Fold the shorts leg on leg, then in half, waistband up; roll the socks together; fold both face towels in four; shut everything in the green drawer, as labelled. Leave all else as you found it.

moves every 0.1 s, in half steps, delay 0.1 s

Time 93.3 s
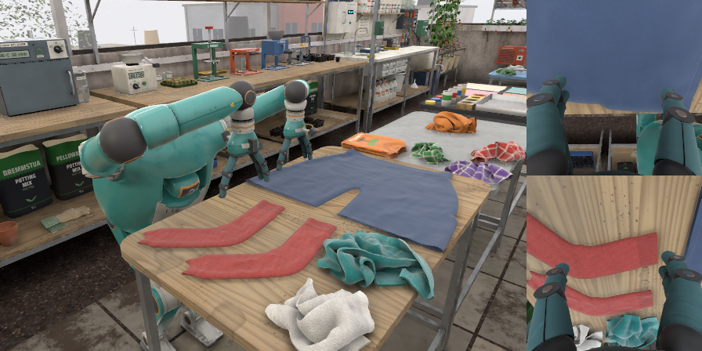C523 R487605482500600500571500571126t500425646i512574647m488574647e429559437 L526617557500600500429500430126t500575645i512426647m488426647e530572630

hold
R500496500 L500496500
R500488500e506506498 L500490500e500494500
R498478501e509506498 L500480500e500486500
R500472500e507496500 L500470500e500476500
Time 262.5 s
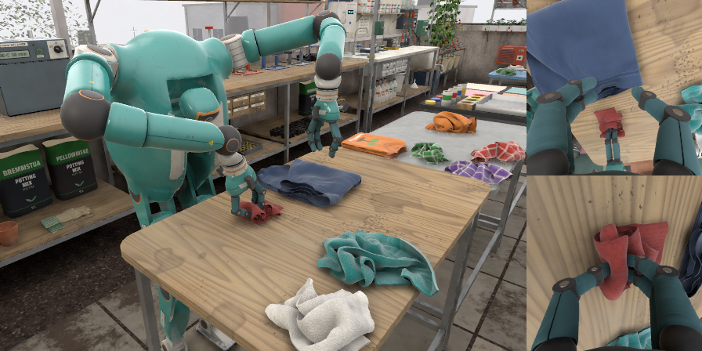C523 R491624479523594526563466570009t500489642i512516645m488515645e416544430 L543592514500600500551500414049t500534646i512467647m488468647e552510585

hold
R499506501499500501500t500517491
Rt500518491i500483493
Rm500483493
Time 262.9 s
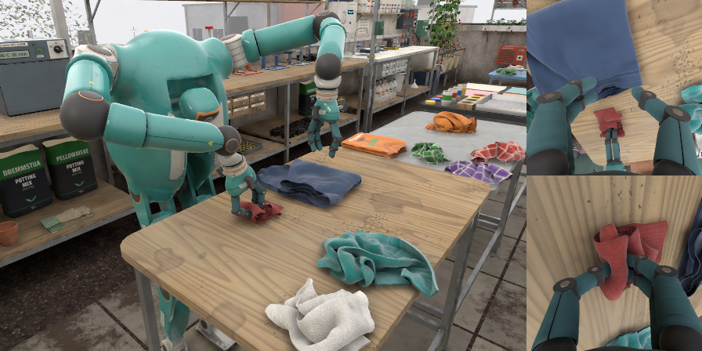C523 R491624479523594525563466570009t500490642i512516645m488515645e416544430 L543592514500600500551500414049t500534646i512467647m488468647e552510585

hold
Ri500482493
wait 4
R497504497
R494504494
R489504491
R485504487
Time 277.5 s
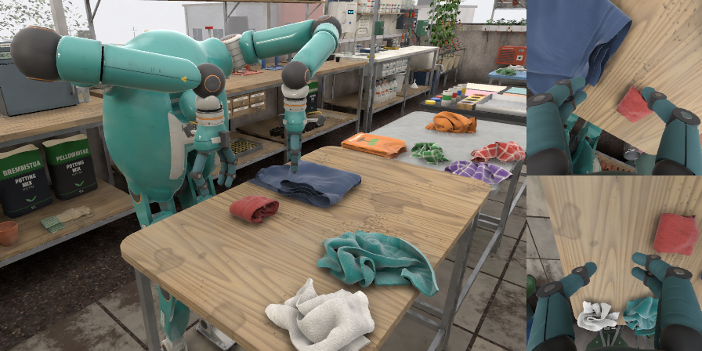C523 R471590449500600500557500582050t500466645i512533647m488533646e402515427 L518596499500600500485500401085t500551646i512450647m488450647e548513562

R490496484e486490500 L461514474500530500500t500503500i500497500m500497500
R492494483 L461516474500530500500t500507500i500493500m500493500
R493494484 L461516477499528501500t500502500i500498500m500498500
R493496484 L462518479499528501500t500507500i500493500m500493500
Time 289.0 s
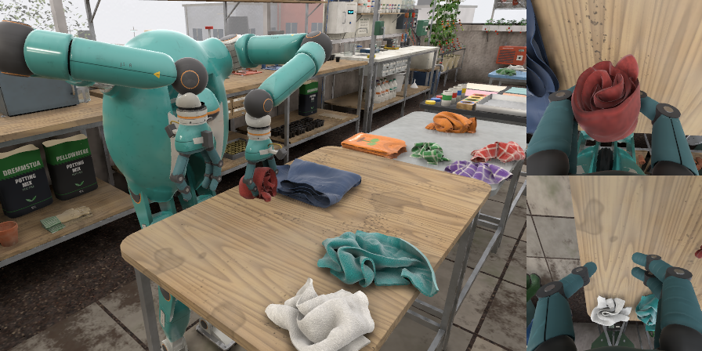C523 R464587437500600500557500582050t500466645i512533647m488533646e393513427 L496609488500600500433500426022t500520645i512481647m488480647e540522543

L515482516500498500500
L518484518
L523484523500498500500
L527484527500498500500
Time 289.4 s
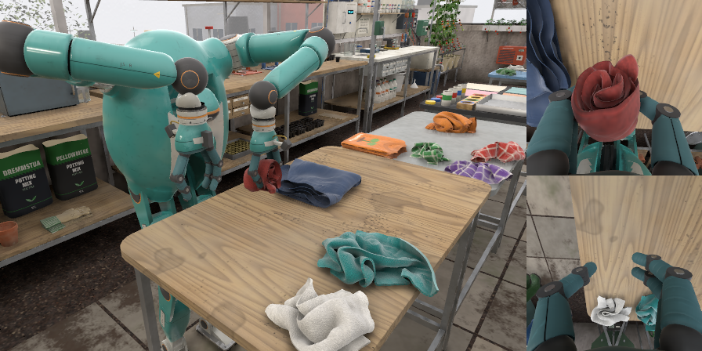C523 R464587437500600500557500582050t500466645i512533647m488533646e393513427 L500604491500600500434500425022t500520645i512481647m488480647e543519549

L532484533500496500500
L538484538e521480547
L542486543501498501500e521480552
L548486548501498501500
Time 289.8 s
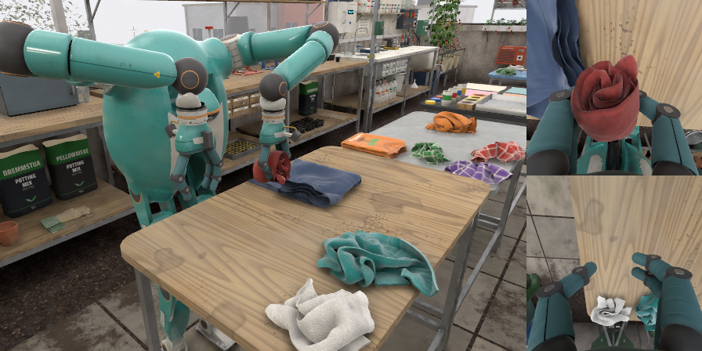C523 R464587437500600500557500582050t500466645i512533647m488533646e393513427 L508601499500600500436500424022t500520645i512481647m488480647e548516559

L551486554501496499500
L555488558501496499500
R500500500 L558490561
L559492563500496500500
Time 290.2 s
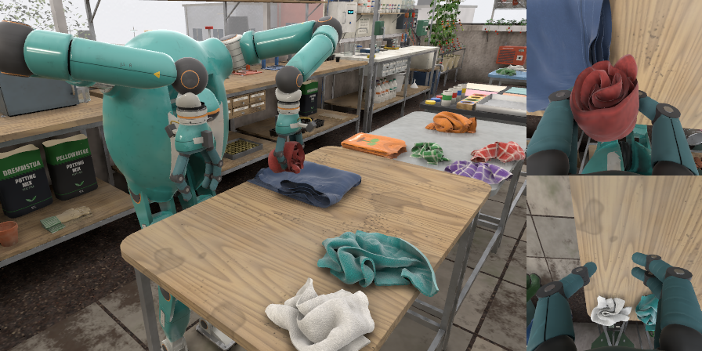C523 R464587437500600500557500582050t500466645i512533647m488533646e393513427 L520598511500600500437500422022t500520645i512481647m488480647e552513576

L560492561
L559494560501496501500e501488578
L558496561
L556498560
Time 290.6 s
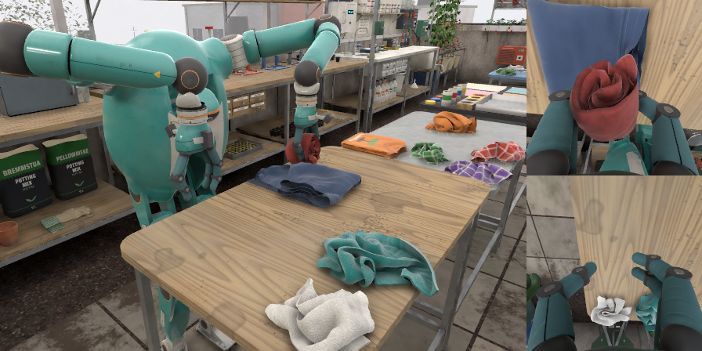C523 R464586437500600500557500582050t500466645i512533647m488533646e392513427 L533597524499600500440500420022t500520645i512481647m488480647e553511594

L553502562501500499500
L552502567501502499500
L551504571
L549506575500502500500
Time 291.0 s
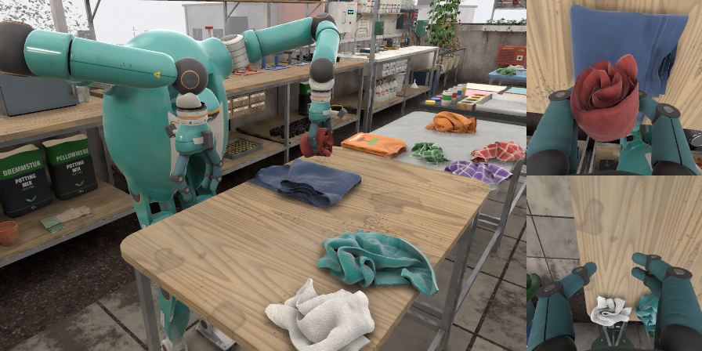C523 R464587437500600500557500582050t500466645i512533647m488533646e393513427 L545597538500600500439500421022t500520645i512481647m488480647e550512610

L545506577
L543508578501502499500
L541510575501504499500
L536512571
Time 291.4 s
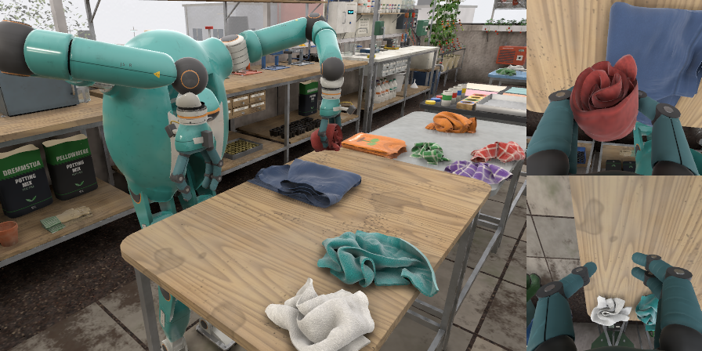C523 R464587437500600500557500582050t500466645i512533647m488533646e393513427 L555599555500600500438500422022t500520645i512481647m488480647e545511625

L532512567500502500500
L531512562
L528514557500502500500
L522514551
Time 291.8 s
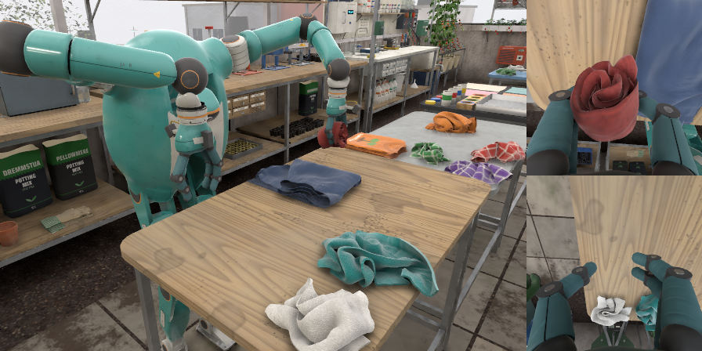C523 R464587437500600500557500582050t500466645i512533647m488533646e393513427 L562601569500600500437500423022t500520645i512481647m488480647e539511634

L521514544501502499500
L517514537
L515512530500502500500
L513514524
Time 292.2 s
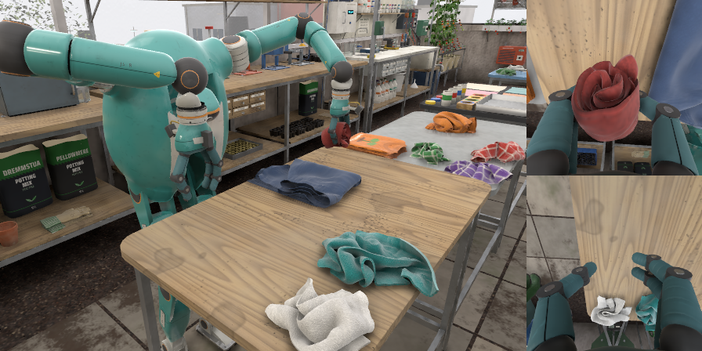C523 R464587437500600500557500582050t500466645i512533647m488533646e393513427 L566605578500600500435500424022t500520645i512481647m488480647e536511638

L511514520
L507518516
L507522513500502500500
L507526510
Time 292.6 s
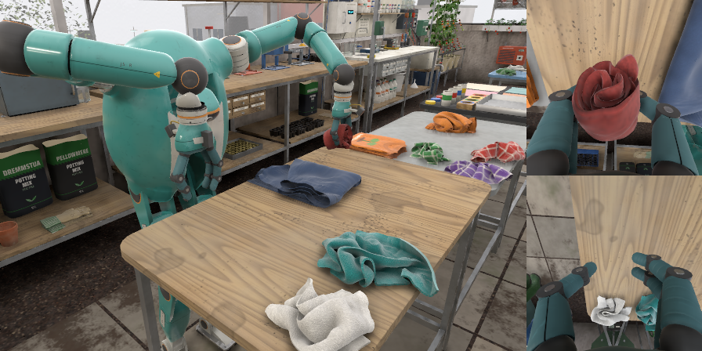C523 R464587437500600500557500582050t500466645i512533647m488533646e393513427 L568608582500600500435500424022t500520645i512481647m488480647e536512638

L506528509
L504530507
L504530507
L504530507501502499500
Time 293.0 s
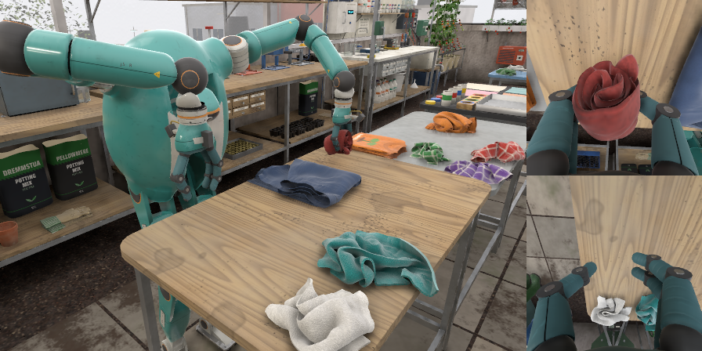C523 R464587437500600500557500582050t500466645i512533647m488533646e393513427 L570615584500600500434500425022t500520645i512481647m488480647e538513637

L503528506
Re499500499 L503526503e510502487
L501524504
L501524501
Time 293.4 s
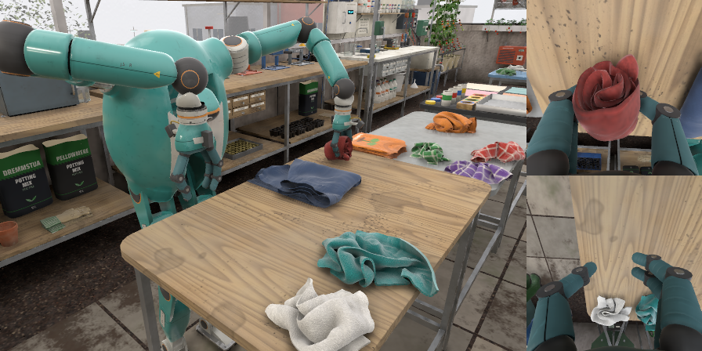C523 R464587437500600500557500582050t500466645i512533647m488533646e393513427 L570621585500600500434501425022t500520645i512481647m488480647e540515634

L501522501
L501514501
hold
hold
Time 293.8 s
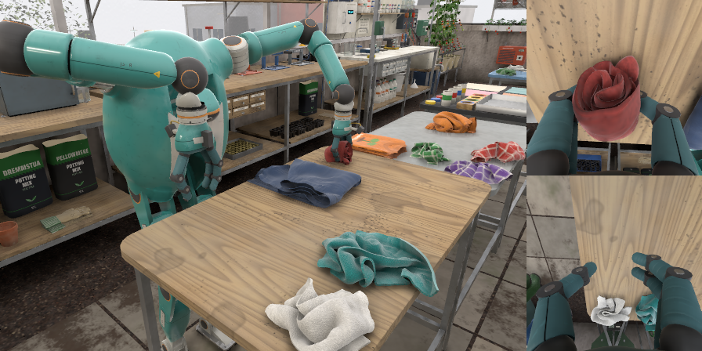C523 R464586437500600500557500582050t500466645i512533647m488533646e393513427 L571625585500600500434501425022t500520645i512481647m488480647e541516633

hold
Lt500501500i500499500
Lt500504500i500496500m500497500
Lt500507500i500493500m500493500
Lt500507500i500493500m500493500
Lt500506500
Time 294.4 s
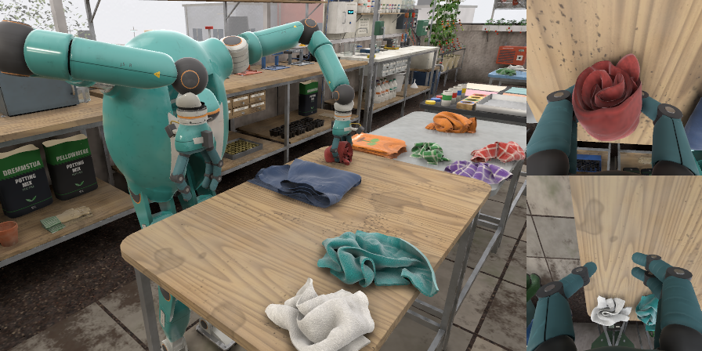C523 R464587437500600500557500582050t500466645i512533647m488533646e393513427 L571625585500600500434501425032t500525645i512476647m488476647e541516633

Lt500503500
Lt500501500
hold
Lt500502500i500497500m500497500
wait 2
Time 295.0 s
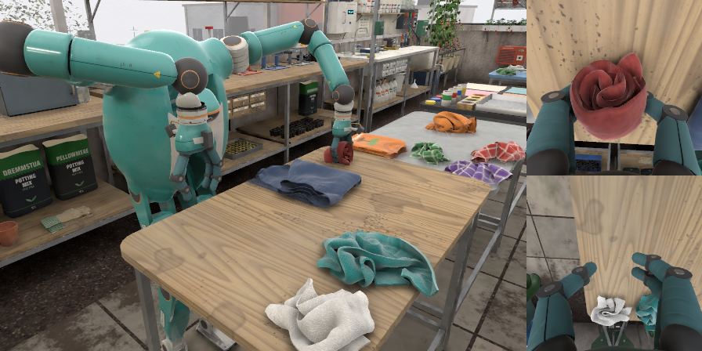C523 R464587437500600500557500582050t500466645i512533647m488533646e393513427 L571625585500600500434501425042t500530645i512471647m488471647e541516633

hold
Lt500503500i500497499m500497499
hold
L500498500i500498500
Lm500499500
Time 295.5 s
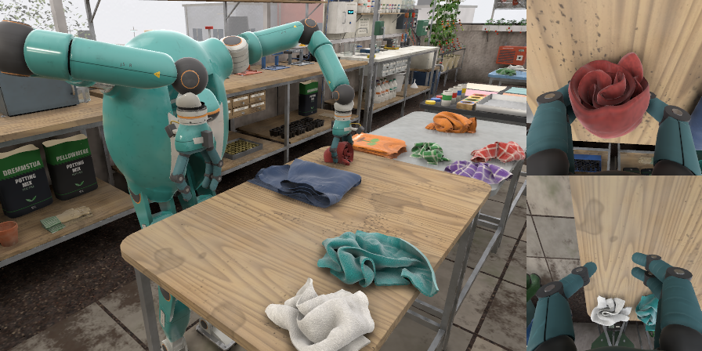C523 R464587437500600500557500582050t500466645i512533647m488533646e393513427 L571625585500600500434501425048t500533645i512468646m488468646e541516633

Lt500503500i500497500m500497500
hold
hold
Li500499500
Lt500503500i500497500m500497500
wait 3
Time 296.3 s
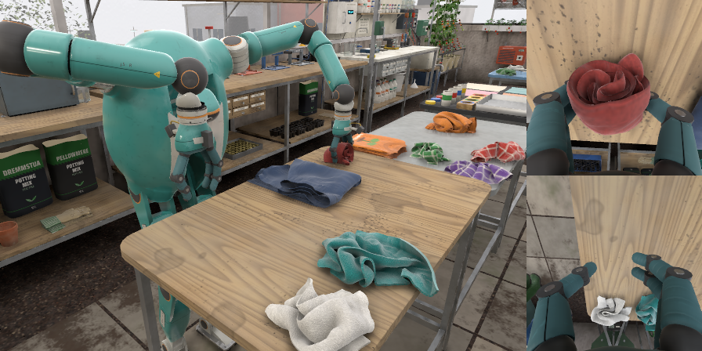C523 R464587437500600500557500582050t500466645i512533647m488533646e393513427 L571625585500600500434501425059t500539645i512462646m488463646e541516633

Lt500503500i500497500m500497500
Lm500497500
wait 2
Lt500503500i500497500m500496500
Lt500503500i500497500
hold
Lm500499500
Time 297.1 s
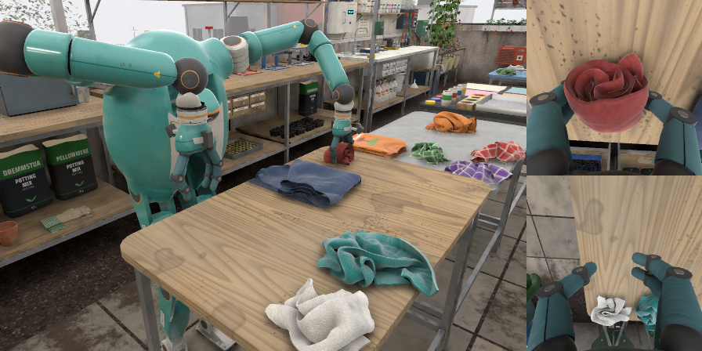C523 R464587437500600500557500582050t500466645i512533647m488533646e393513427 L571625585500600500434501425068t500543645i512458646m488457646e541516633

Lt500503500i500496500m500497500
Lt500503500
hold
Li500499500
Lt500503500i500497500m500497500
hold
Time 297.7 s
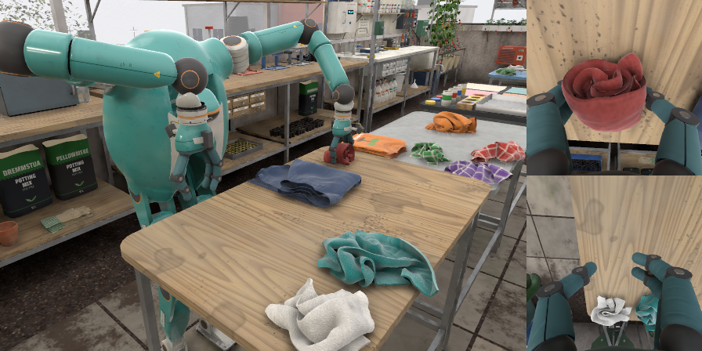C523 R464587437500600500557500582050t500466645i512533647m488533646e393513427 L571625585500600500434501425078t500548645i512453646m488453646e541516633

hold
hold
Lt500503500i500497500m500497500
Lt500503500
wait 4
Lt500503500i500497500m500497500
hold
L500498500
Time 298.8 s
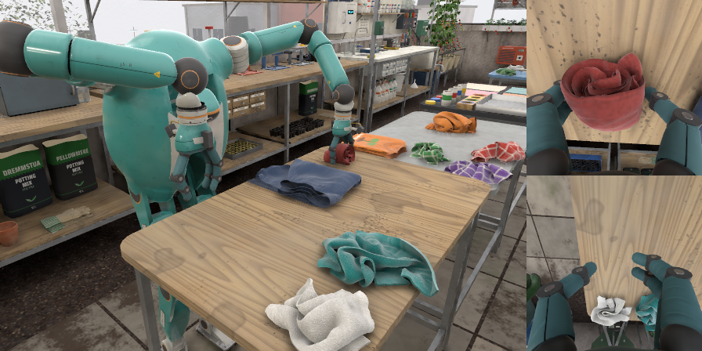C523 R464587437500600500557500582050t500466645i512533647m488533646e393513427 L571625585500600500434501425088t500553645i512448646m488448646e541516633

hold
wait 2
Lt500503500i500497500m500497500
hold
hold
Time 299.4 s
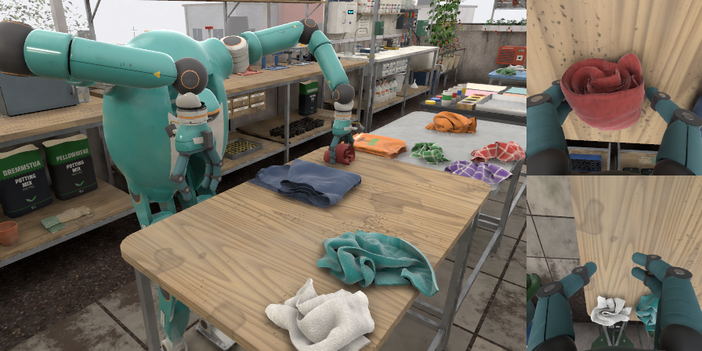C523 R464587437500600500557500582050t500466645i512533647m488533646e393513427 L571624585500600500434501425093t500556645i512446647m488446646e541516633

hold
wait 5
L500492500
L500484500
L500478500
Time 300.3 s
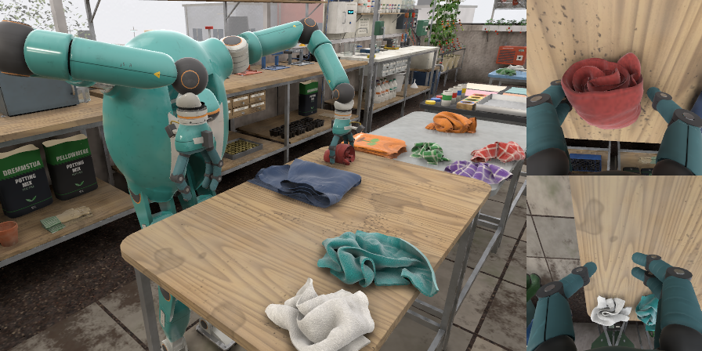C523 R464587437500600500557500582050t500466645i512533647m488533646e393513427 L571623585500600500434501425095t500557645i512445646m488445646e541515634

L500476500
L501472499
L500468500
L500462500499500501500
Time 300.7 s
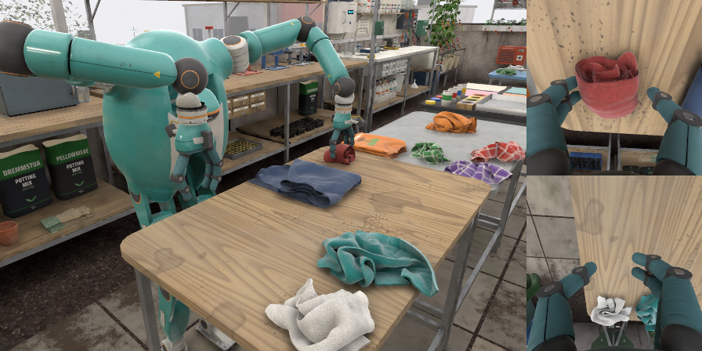C523 R464587437500600500557500582050t500466645i512533647m488533646e393513427 L571616585501600500434501425095t500557645i512445646m488445646e538513636

L500460497t500499500i500501500m500501500
L501458496500498500500
L501458493500494500500t500497500i500503500m500503500
L500458489500490500500t500494501i500504501m500504501
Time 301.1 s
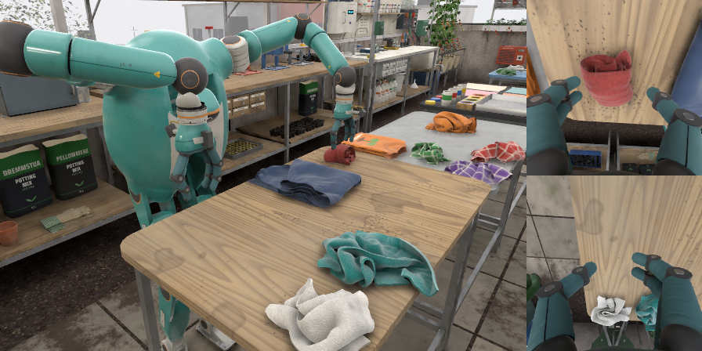C523 R464587437500600500557500582050t500466645i512533647m488533646e393513427 L571607585500600500435500424093t500555645i512446646m488446646e535511639

L499458479500486500500t500497500i500504500m500504500
L497460469501484501500t500496500i500504500m500504500
L497460458500486500500t500489500i500509500m500509500
L497466452500486500500t500498500i500503500m500503500
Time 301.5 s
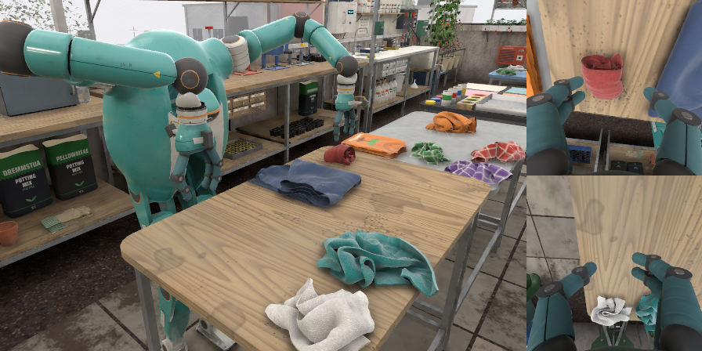C523 R464587437500600500557500582050t500466645i512533647m488533646e393513427 L570598578500600500444500417081t500549646i512451647m488451647e536510638

L495470449500486500500t500499500i500503500m500503500
L495474449500488500500t500503500
L495478449499490501500t500497500i500505500m500505500
L496482453499490501500t500499500i500502500m500502500
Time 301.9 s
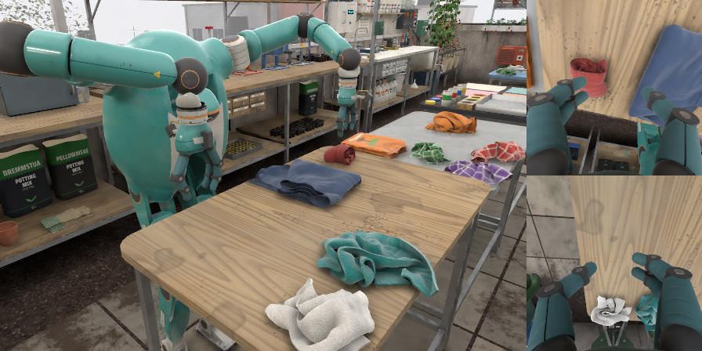C523 R464587437500600500557500582050t500466645i512533647m488533646e393513427 L569592567500600500452500413076t500548646i512455647m488455647e540510632

L496486459500492500500t500496500i500504500m500504500
L496490465500494500500t500489499i500508499m500508499e516494473
L497492469500494500500t500500499i500501500m500501500
L497494475t500501500m500498500
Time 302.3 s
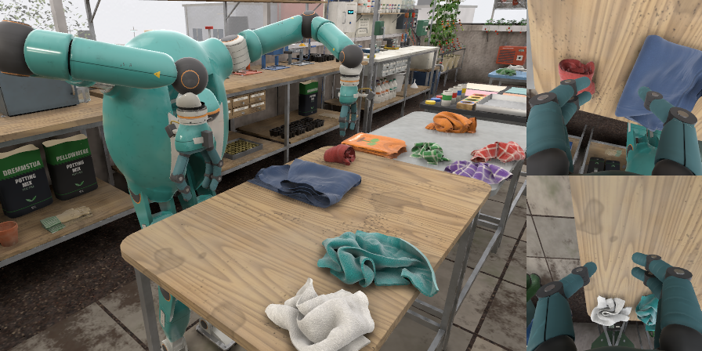C523 R464586437500600500557500582050t500466645i512533647m488533646e393513427 L568590559500600500457500410063t500540645i512461646m488461646e543509627

L497496480500496500500
L499498487i500498500
hold
hold
